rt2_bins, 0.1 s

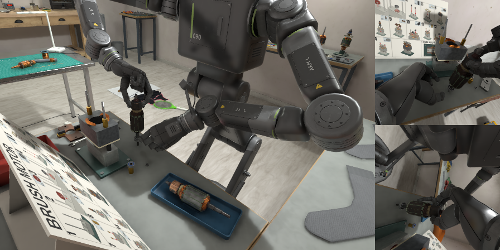R 322 -56 980, 37 59 -72, -84 55 1, 25, tips 15 27 125, 24 66 125, 7 66 125, -10 43 56, -22 42 51. L 325 4 883, 2 -74 -67, -100 -3 0, 18, tips 15 -23 125, 15 -70 126, 7 -43 75, -10 -40 66, -21 -39 60. Base. Camera 694 490 1303, -64 -56 -52, -69 72 6

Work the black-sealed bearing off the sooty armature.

0 128 128 130 128 130 128 228 128 128 128 128 128 128 128 128 128 128 128 128 128 128 128 128 122 126 128 128 128 206 128 128 128 128 128 128 128 128 128 128 128 128 128 128 128 128 128 128
